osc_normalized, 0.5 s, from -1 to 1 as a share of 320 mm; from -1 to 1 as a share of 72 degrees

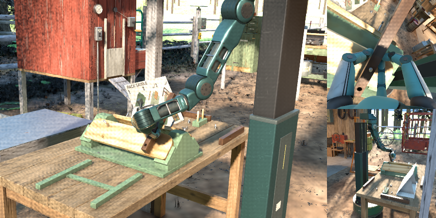R 314 187 157, 10 -90 -43, -99 -10 0, 15, tips 0 -30 155, 8 4 148, -7 4 148. Base. Camera -669 1414 641, 60 -76 -25, -78 -62 4

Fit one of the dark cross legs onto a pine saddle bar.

[0.001, -0.018, -0.019, 0.000, 0.000, 0.000, 1.00, 0.000, 0.000, 0.000, 0.000, 0.000, 0.000, 0.000, 0.000, 0.000, 0.000, 0.000, 0.000]
